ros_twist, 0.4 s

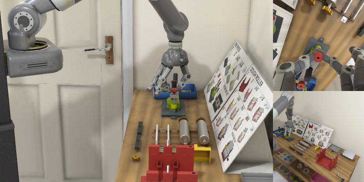R 663 -12 932, 0 0 -100, -100 7 0, 21, tips 0 -24 175, 30 95 176, 0 20 178, -30 103 173. Base. Camera -260 -1647 1551, 39 86 -32, 91 -41 0

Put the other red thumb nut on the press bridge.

twist: {linear: {x: 0.001, y: 0.000, z: -0.015}, angular: {x: 0.00, y: 0.00, z: 0.00}}
gripper: {position: 0.007}
thumb: {thumb_x: 0.000, thumb_y: 0.000, thumb_z: 0.000}
index: {index_x: 0.000, index_y: 0.000, index_z: 0.000}
middle: {middle_x: 0.000, middle_y: 0.000, middle_z: 0.000}
ring: {ring_x: 0.000, ring_y: 0.000, ring_z: 0.000}
cmd_vel: {linear: {x: 0.000, y: 0.000}, angular: {z: 0.000}}
